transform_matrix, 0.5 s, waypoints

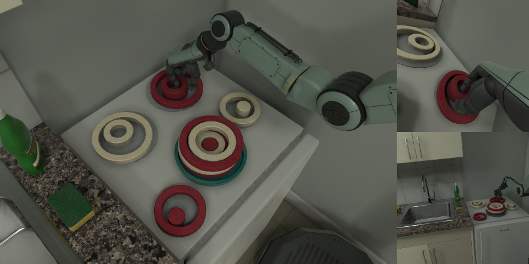R 784 -62 909, -4 -1 -100, 97 24 -4, 14, tips 19 33 149, 20 80 150, 8 53 90, -13 49 79. Base. Camera 358 485 1614, 32 -49 -81, -81 -59 3
matrix: -0.239 0.970 -0.037 0.784 0.971 0.239 -0.007 -0.062 0.002 -0.038 -0.999 0.909; gripper: 0.014; thumb: 0.019 0.033 0.149; index: 0.020 0.080 0.150; middle: 0.008 0.053 0.090; ring: -0.013 0.049 0.079
base: 0.000 0.000 0.000

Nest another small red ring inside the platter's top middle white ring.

matrix: -0.239 0.970 -0.035 0.784 0.971 0.239 -0.008 -0.062 0.000 -0.036 -0.999 0.900; gripper: 0.006; thumb: 0.019 0.038 0.149; index: 0.021 0.073 0.150
